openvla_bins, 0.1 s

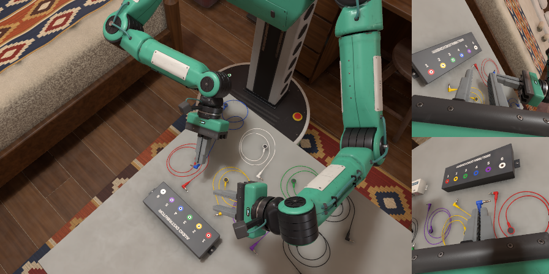R -15 61 966, -18 96 22, -79 -28 55, 3. L 32 148 813, -69 -5 72, 2 -100 -5, 26. Camera 1763, -1 -46 -89

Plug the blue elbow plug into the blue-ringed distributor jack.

126 135 123 121 138 136 0 118 131 133 136 138 129 60
